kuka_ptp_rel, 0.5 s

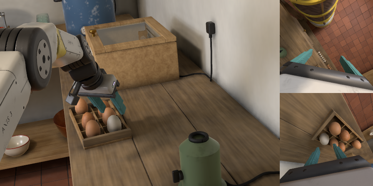R joints -28 71 -5 45 -21 35 28, 868 194 86, 56 11 -82, -19 98 0, 53. L joints 8 12 0 99 -10 68 -4, 539 263 283, 0 0 -100, 0 100 0, 110. Camera -31 -561 589, 75 54 -37, 55 -83 -11

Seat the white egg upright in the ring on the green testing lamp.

R: PTP_REL {A1 0.09, A2 2.75, A3 -0.85, A4 0.28, A5 -0.18, A6 -3.01, A7 1.10}
